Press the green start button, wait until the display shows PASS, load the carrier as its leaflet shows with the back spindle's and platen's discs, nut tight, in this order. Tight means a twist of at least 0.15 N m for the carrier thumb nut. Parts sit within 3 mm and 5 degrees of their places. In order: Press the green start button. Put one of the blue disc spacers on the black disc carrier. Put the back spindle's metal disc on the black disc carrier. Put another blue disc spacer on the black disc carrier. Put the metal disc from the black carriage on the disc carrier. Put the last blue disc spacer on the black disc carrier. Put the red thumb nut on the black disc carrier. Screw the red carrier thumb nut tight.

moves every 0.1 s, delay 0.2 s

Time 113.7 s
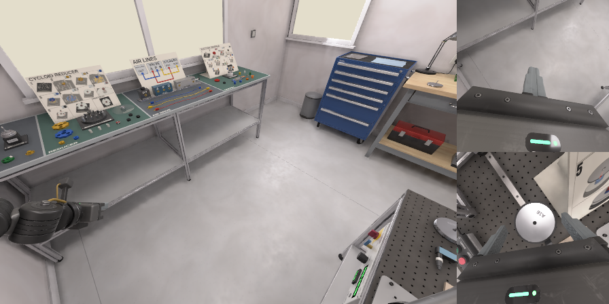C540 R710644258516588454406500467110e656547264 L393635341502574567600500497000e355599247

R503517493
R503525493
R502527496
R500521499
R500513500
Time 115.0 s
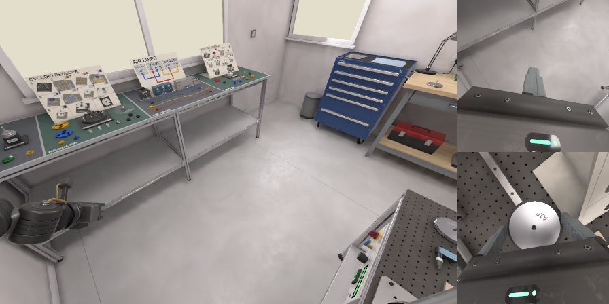C540 R711656256516588454406500467110e656554268 L393635341502574567600500497000e355599247

hold
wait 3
R500495500
R500489500
R500478499
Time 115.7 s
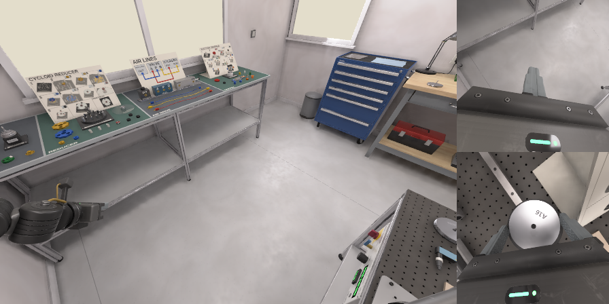C540 R711656256516588454406500467103e656554268 L393635341502574567600500497000e355599247

R499469500
R500457502500498500500
R499451505500494500500
R499455513500485500500
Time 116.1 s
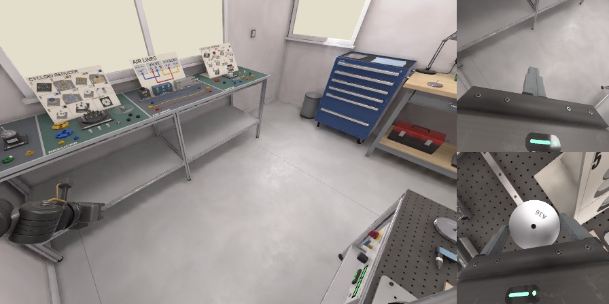C540 R711649256516588455406500466103e656549265 L393635341502574567600500497000e355599247

R497464522499476500500e497470481
R497476528499471500500e497477484
R496484530500471500500
R495488531500470500500
